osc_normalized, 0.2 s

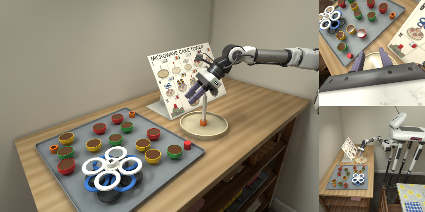R 670 60 139, 36 60 -71, 86 -51 0, 42. Base. Camera 179 615 482, 69 -56 -46, -65 -76 -4

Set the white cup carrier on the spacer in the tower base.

[0.170, 0.237, 0.045, -0.012, 0.010, 0.008, 0.23, 0.000, 0.000, 0.000]
